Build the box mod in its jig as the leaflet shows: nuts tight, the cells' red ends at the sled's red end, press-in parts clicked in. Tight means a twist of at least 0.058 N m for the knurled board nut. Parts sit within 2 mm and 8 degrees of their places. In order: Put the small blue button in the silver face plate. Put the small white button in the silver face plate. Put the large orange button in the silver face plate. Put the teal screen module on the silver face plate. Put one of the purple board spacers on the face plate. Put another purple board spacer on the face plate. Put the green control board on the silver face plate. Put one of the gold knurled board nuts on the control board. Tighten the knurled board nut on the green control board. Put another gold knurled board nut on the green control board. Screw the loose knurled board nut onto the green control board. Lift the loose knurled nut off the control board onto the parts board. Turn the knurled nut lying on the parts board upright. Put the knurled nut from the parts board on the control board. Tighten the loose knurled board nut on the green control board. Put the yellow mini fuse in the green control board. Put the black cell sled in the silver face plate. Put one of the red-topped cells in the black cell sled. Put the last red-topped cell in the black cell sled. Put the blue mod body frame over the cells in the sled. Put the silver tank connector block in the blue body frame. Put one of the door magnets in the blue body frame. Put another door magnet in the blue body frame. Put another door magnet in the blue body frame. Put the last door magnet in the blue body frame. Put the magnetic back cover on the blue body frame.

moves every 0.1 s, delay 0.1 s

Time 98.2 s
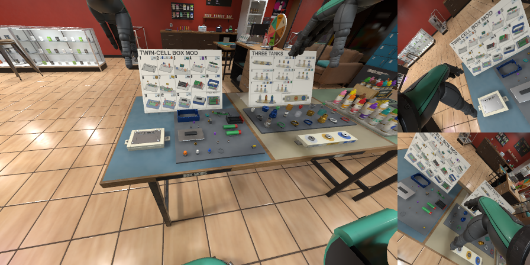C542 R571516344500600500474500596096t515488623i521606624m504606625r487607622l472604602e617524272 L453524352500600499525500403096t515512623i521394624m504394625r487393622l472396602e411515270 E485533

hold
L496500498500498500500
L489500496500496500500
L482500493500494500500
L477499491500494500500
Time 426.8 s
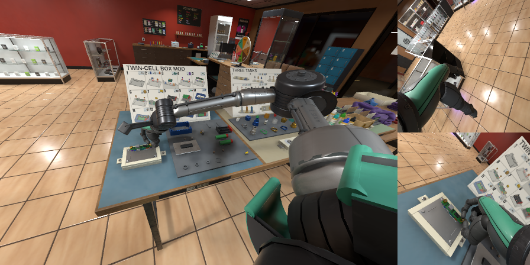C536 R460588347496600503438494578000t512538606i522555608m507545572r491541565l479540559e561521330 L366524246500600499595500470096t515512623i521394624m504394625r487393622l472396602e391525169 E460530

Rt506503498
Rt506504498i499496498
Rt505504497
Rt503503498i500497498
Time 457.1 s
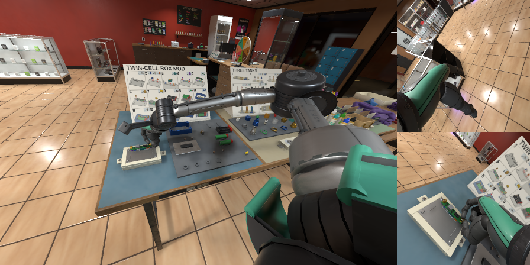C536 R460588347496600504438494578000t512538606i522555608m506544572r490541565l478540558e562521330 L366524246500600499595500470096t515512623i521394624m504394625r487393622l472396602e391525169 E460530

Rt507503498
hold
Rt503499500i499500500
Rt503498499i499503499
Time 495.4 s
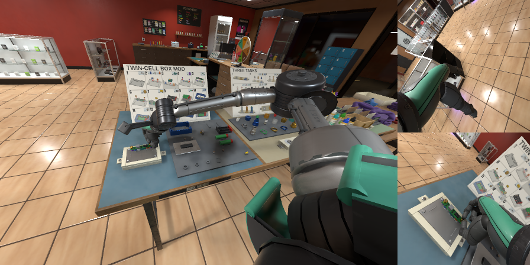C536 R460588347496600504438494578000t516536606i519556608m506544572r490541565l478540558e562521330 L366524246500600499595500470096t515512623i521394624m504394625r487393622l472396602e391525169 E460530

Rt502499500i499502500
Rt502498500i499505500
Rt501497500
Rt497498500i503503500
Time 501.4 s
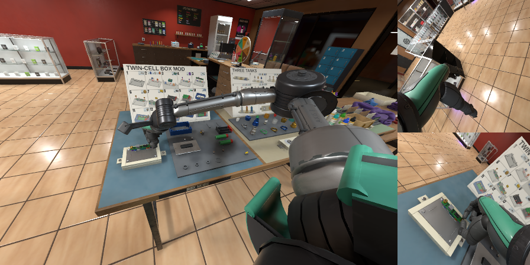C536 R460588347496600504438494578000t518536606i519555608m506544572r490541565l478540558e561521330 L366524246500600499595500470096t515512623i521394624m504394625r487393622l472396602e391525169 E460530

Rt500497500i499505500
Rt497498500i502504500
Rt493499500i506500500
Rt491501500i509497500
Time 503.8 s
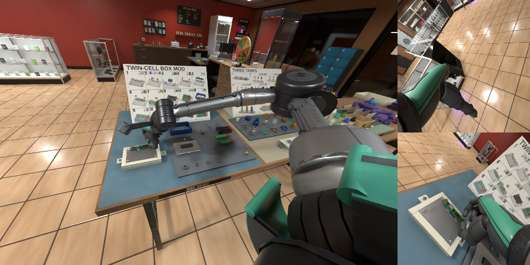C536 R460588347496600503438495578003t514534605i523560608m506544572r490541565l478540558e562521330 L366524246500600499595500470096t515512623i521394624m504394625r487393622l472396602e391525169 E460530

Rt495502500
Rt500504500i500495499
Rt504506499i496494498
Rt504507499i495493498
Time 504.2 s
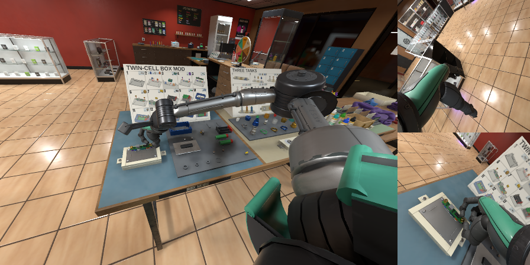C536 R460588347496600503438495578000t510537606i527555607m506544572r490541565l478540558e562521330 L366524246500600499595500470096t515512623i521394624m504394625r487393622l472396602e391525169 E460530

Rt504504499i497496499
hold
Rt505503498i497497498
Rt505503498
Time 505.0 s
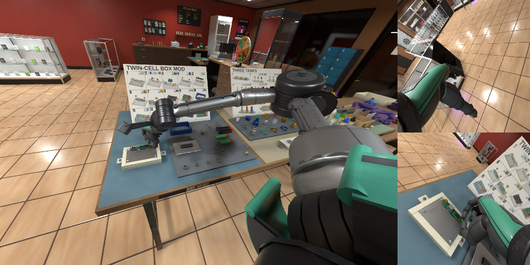C536 R460588347496600503438495578000t516536606i520555608m506544572r490541565l478540558e562521330 L366524246500600499595500470096t515512623i521394624m504394625r487393622l472396602e391525169 E460530

Ri500496498
Rt501499500i499502500
Rt502498500i499505500
Rt501497500
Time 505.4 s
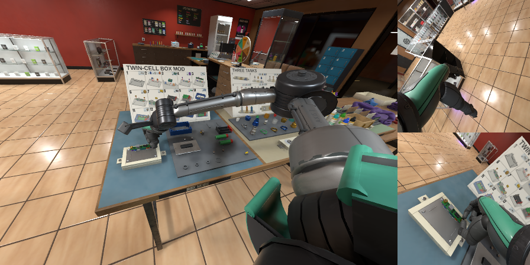C536 R460588347496600503438495578000t518536606i519556608m506544572r490541565l478540558e561521330 L365524246500600499595500470096t515512623i521394624m504394625r487393622l472396602e391525169 E460530

Rt497498500i503503500
Rt492500500i506499500
Rt490501500i508497500
Rt493502500i506496500
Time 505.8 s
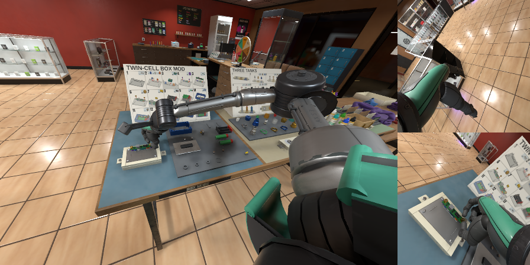C536 R460588347496600503438495578002t512534606i524559608m506544572r490541565l478540558e562521330 L366524246500600499595500470096t515512623i521394624m504394625r487393622l472396602e391525169 E460530

Rt498503499i502495499
Rt503506499i498494498
Rt505507499i496493498
Rt504504500
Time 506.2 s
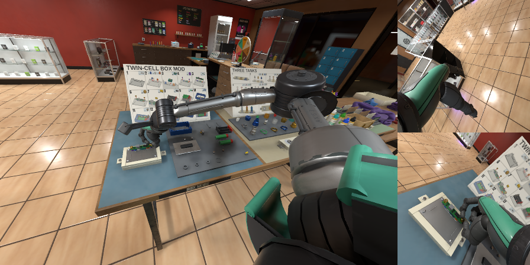C536 R460588347496600503438495578000t510538605i526553607m506544572r490541565l478540558e562521330 L366524246500600499595500470096t515512623i521394624m504394625r487393622l472396602e391525169 E460530

Rt504503499i497496498
hold
Rt505503498i497497497
Rt505503498i496497497
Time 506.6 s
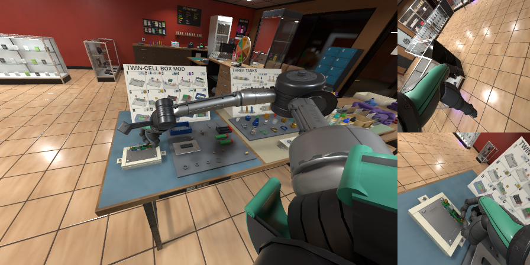C536 R460588347496600504438494578000t512537606i524554608m506544572r490541565l478540558e562521330 L365524246500600499595500470096t515512623i521394624m504394625r487393622l472396602e391525169 E460530

Rt506503498
Ri497496498
Rt505504498
hold
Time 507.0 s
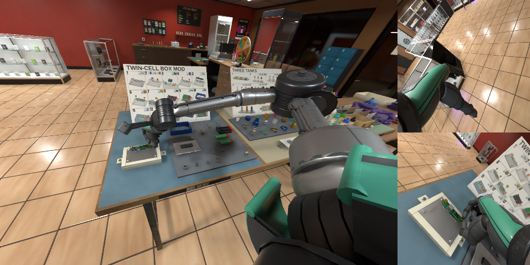C536 R460588347496600504438494578000t515536606i520555608m506544572r490541565l478540558e562521330 L366524246500600499595500470096t515512623i521394624m504394625r487393622l472396602e391525169 E460530

Rt503499499i499501500
Rt503498499i499504500
Rt502497499i499505500
Rt498498500i501504500
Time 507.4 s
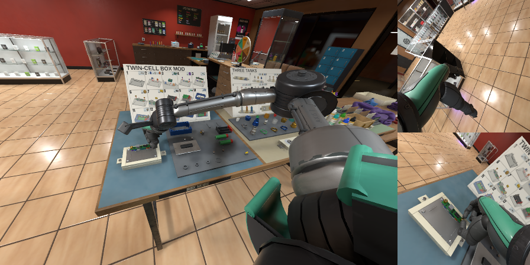C536 R460588347496600503438495578001t519535605i519557608m506544572r490541565l478540558e562521330 L365524246500600499595500470096t515512623i521394624m504394625r487393622l472396602e391525169 E460530

Rt494499500i505501500
Rt491501500i508498500
Rt491502500i507496500
Rt496503500i504495499
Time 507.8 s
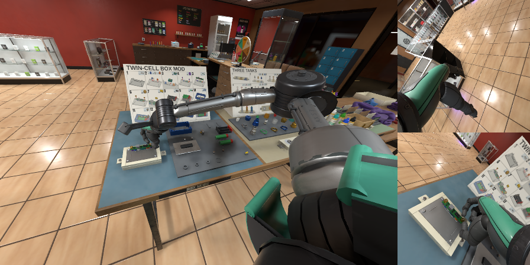C536 R460588347496600503438495578003t511534605i525559608m506544572r490541565l478540558e562521330 L366524246500600499595500470096t515512623i521394624m504394625r487393622l472396602e391525169 E460530

Rt501505500i499495499
Rt504506499i496494498
Rt505505499i496495499
hold
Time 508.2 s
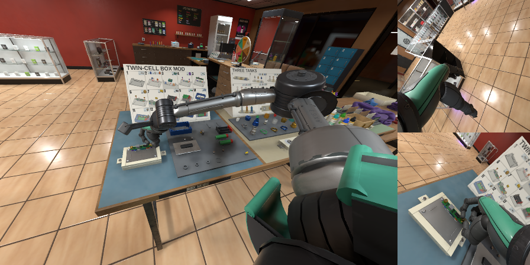C536 R460588347496600504438494578000t510538606i525554607m506544572r490541565l478540558e562521330 L366524246500600499595500470096t515512623i521394624m504394625r487393622l472396602e391525169 E460530

Rt504503499
Rt504503498i497496498
Rt505503498i497497498
Rt506503498i497497498
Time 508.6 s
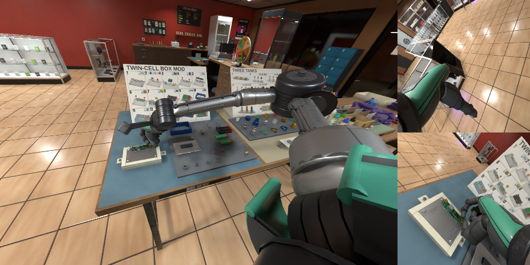C536 R460588347495600504438494578000t512537606i523554608m506544572r490541565l478540558e561521330 L365524246500600499595500470096t515512623i521394624m504394625r487393622l472396602e391525169 E460530

Ri497497498
Rt506504497
hold
Rt502500499i499500499
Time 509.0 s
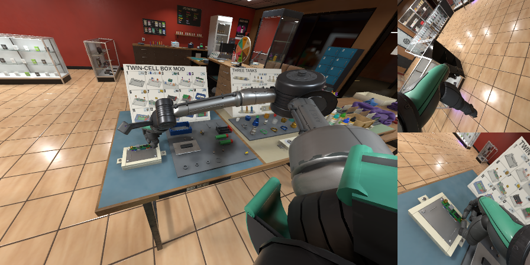C536 R460588347496600504438494578000t517536606i519556608m506544572r490541565l478540558e562521330 L366524246500600499595500470096t515512623i521394624m504394625r487393622l472396602e391525169 E460530

Rt501498500i499502500
Rt501497500i499505500
Rt499497500i500504500
Rt496499500i504502500
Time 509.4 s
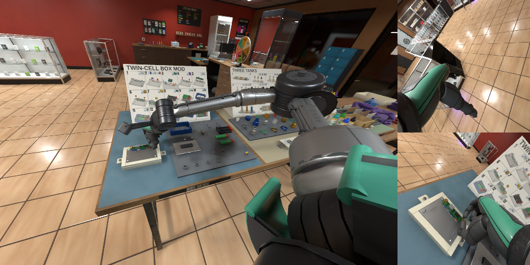C536 R460588347496600503438495578003t518534606i518559608m506544572r490541565l478540558e562521330 L366524246500600499595500470096t515512623i521394624m504394625r487393622l472396602e391525169 E460530

Rt492501500i507499500
Rt491502500i508497500
Rt494502500i505496500
Rt499504499i501495499
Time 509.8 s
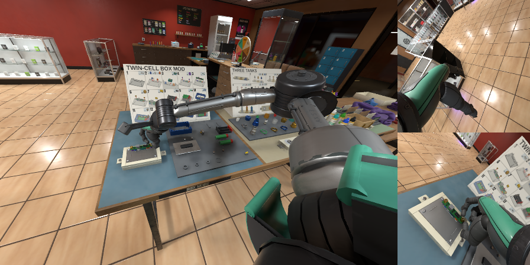C536 R460588347496600503438495578001t509535606i527557608m506544572r490541565l478540558e562521330 L365524246500600499595500470096t515512623i521394624m504394625r487393622l472396602e391525169 E460530

Rt503506499i497494498
Rt505507499i496493498
Rt505504500i497496499
Ri497496498
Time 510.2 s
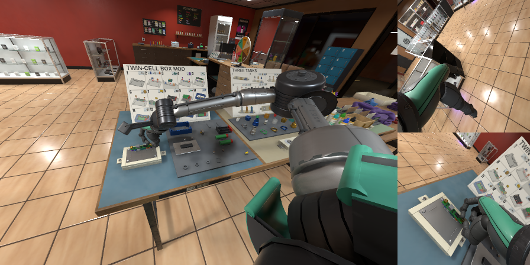C536 R460588347495600504438494578000t510538606i525554608m506544572r490541565l478540558e562521330 L366524246500600499595500470096t515512623i521394624m504394625r487393622l472396602e391525169 E460530

Rt505503498
Rt505503498i497496497
Rt505503497i496496497
Rt505503497
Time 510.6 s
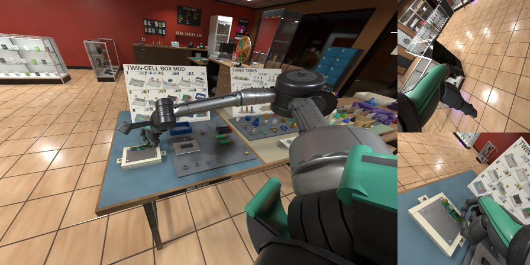C536 R460588347495600504438494578000t513537606i523555608m506544572r490541565l478540558e562521330 L365524246500600499595500470096t515512623i521394624m504394625r487393622l472396602e391525169 E460530

Rt505504497i497496497
Ri499496498
Rt504505498
Rt502499500i499501500
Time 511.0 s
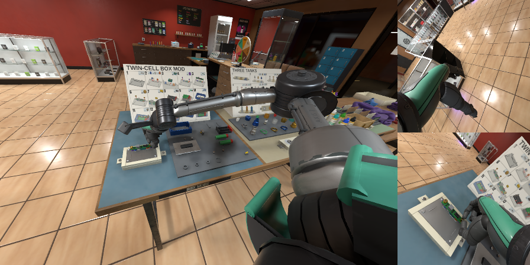C536 R460588347496600503438494578000t516536606i519555608m506544572r490541565l478540558e562521330 L366524246500600499595500470096t515512623i521394624m504394625r487393622l472396602e391525169 E460530

Rt502498500i499505500
R500500499
Rt498498500i502504500
Rt494499500i506500500
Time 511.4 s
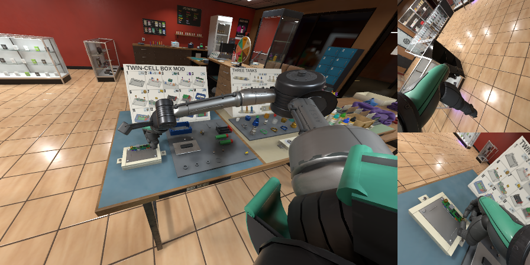C536 R460588347496600503438495578003t518534606i518560608m506544572r490541565l478540558e562521330 L365524246500600499595500470096t515512623i521394624m504394625r487393622l472396602e391525169 E460530

Rt491501500i508497500
Rt492502500i507496500
Rt496503500i502496500
Rt501505499i498495499
